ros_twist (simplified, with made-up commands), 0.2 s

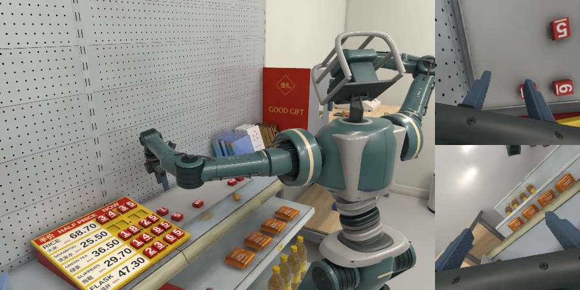R 347 -230 1262, 0 0 -100, 0 100 0, 110. L 433 551 1025, 17 -19 -97, -97 -18 -14, 50. Base. Camera -777 798 1561, 89 -35 -30, -38 -92 -4

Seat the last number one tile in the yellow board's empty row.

right_twist: {linear: {x: 0.000, y: 0.000, z: 0.000}, angular: {x: 0.00, y: 0.00, z: 0.00}}
right_gripper: {position: 0.110}
left_twist: {linear: {x: 0.123, y: -0.257, z: -0.025}, angular: {x: 0.18, y: 0.10, z: -0.92}}
left_gripper: {position: 0.050}
cmd_vel: {linear: {x: 0.000, y: 0.000}, angular: {z: 0.00}}
